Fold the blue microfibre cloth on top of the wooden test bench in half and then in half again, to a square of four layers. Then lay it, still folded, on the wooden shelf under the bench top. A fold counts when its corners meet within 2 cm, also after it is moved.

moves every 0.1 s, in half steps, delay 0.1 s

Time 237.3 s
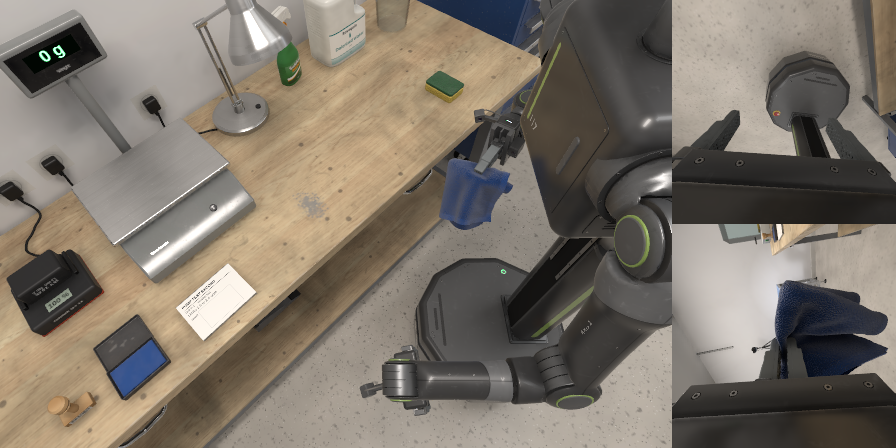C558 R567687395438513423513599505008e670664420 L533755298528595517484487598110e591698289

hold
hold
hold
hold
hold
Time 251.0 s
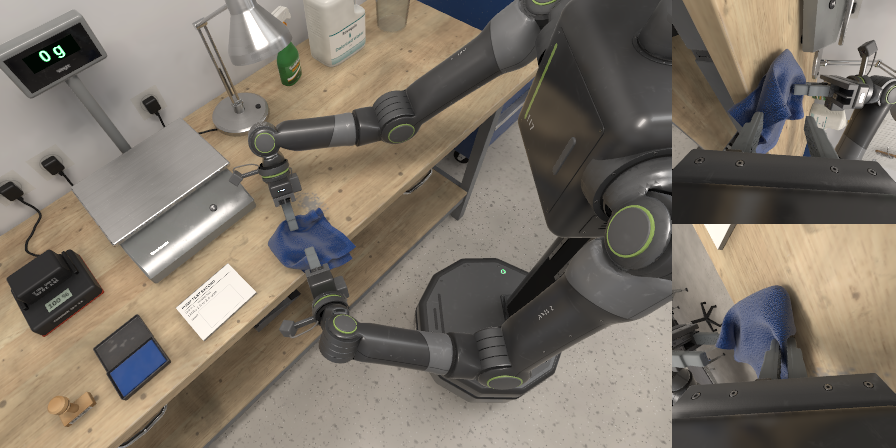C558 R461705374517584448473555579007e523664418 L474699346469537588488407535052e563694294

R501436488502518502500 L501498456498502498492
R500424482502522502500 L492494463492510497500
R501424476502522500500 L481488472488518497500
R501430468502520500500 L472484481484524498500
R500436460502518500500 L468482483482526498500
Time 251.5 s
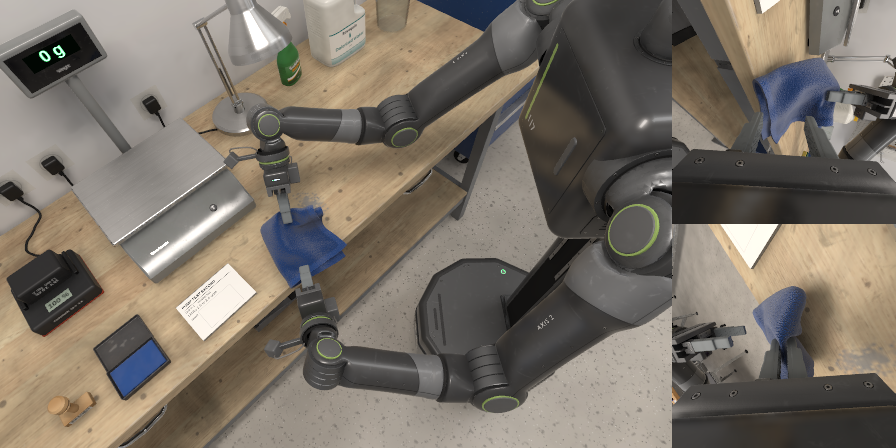C558 R461685367506585448488553584007e524664415 L469697337483546587492411546044e553687287

R501442458500516500500 L468480483479526496500
R502454466500516500500 L472480485481524496500
R503494494 L485486492488516497500
R503532524500504500500
R501542546496502500500 L502498504
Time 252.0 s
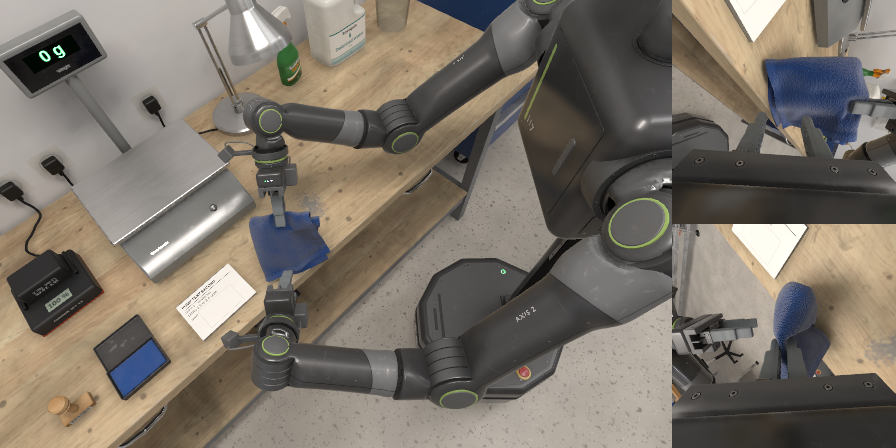C558 R460682363502585448496552585007e524663411 L464694334497556583497417556044e538677287

R500534556494502499500
R500532556492502499500
R500534552492500499500
R501538550490500499500
R501538550490502499500
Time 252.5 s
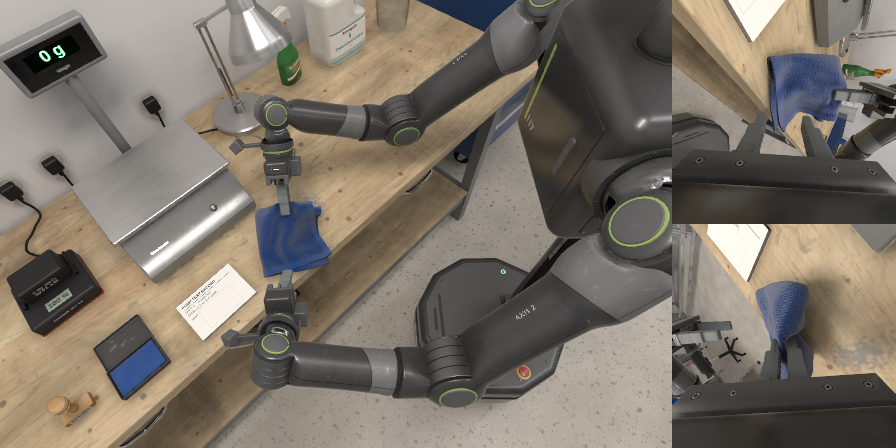C558 R460693379502580441496559580007e527670423 L464694334497556583497417556044e538677288

R499538550490502499500
R499536550488500499500
R500534552488500499500
R500532554488502499500
R500530554488500499500
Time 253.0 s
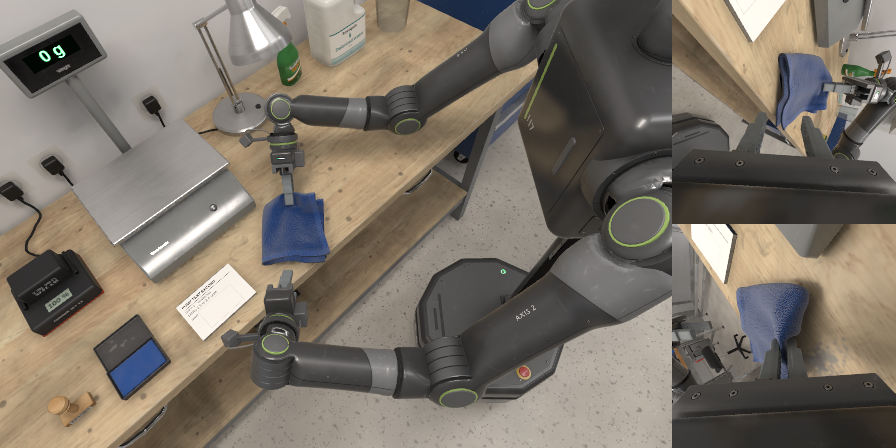C558 R459702391502575433497567574007e530673435 L464694334496556583497417556044e538677288

R501526550488500499500
R501514532
hold
R504498500
R504498498
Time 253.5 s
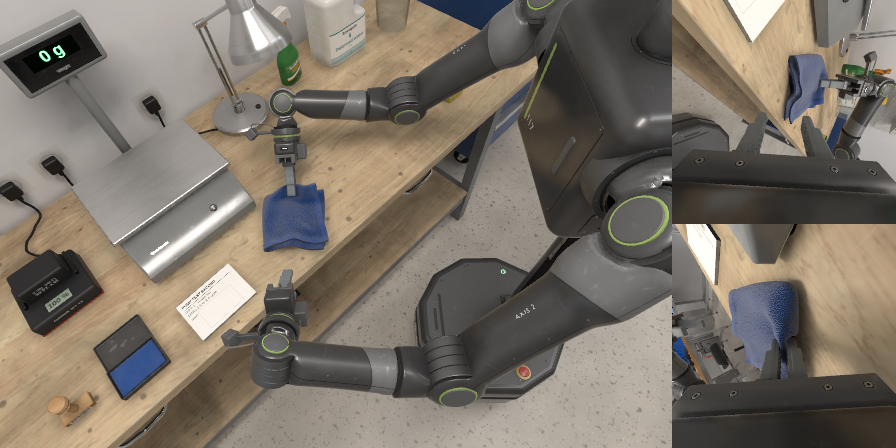C558 R459706398502571430497570571007e531673440 L464694334496556583497417556044e538677288

hold
R502498500498500500500
L502500504500500500503
L499510526504500502500
L494524553506500501500
L491532565508500501500
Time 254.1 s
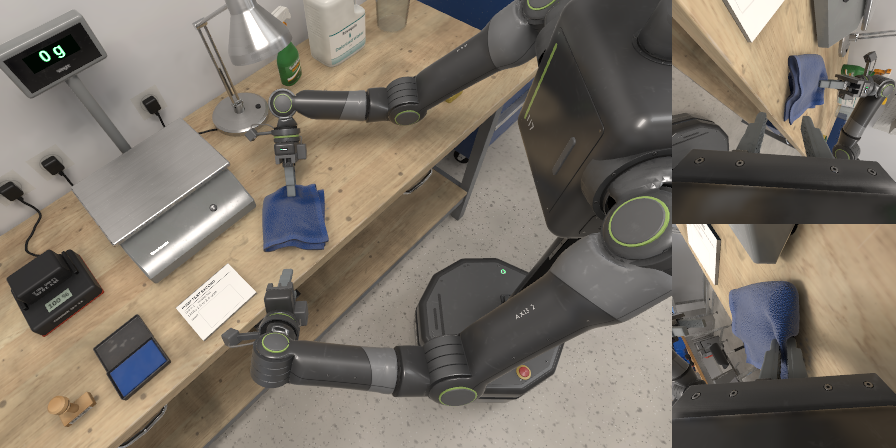C558 R459706398502571430497571571007e531673440 L463697340496554584498416554047e538678292

L491530565508500501500
L494522559
L496514553502500502500
L497508549
L499506544
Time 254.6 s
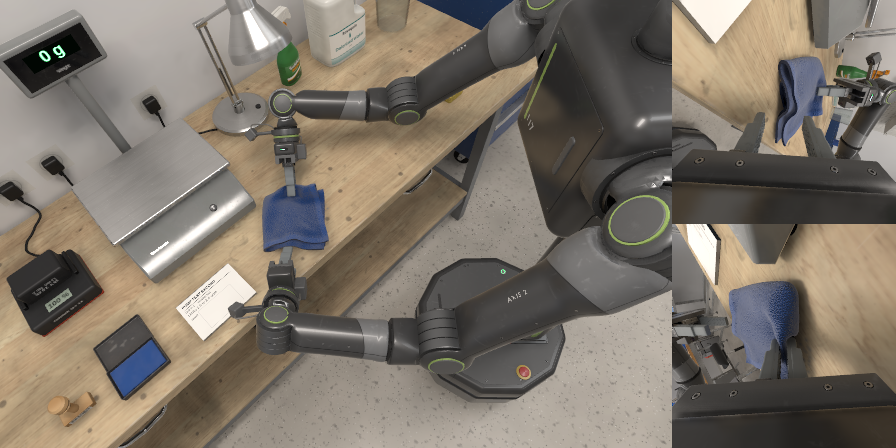C558 R458706398502571429497571571007e531673440 L461703356496550587498413550047e536679303

L501502528
L503500510
hold
hold
hold
